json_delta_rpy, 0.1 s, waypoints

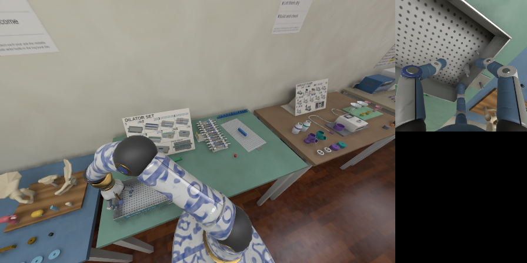R 386 404 51, 0 0 -100, 1 100 0, 64, tips 0 -40 146, 34 19 147, -34 20 147. Base. Camera 17 121 769, 67 -25 -70, -34 -94 0

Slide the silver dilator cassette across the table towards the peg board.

{"arm": {"position": {"x": -3.4, "y": 40.2, "z": -2.3}, "rotation": {"roll": -0.3, "pitch": -0.3, "yaw": 0.8}, "grip": 0.51, "thumb": {"thumb_x": 0.0, "thumb_y": 0.2, "thumb_z": 0.0}, "index": {"index_x": 4.0, "index_y": 11.6, "index_z": 0.1}, "middle": {"middle_x": -2.1, "middle_y": 4.7, "middle_z": 0.3}}, "base": {"forward": 0.0, "left": -0.4, "turn_left": 0.0}}
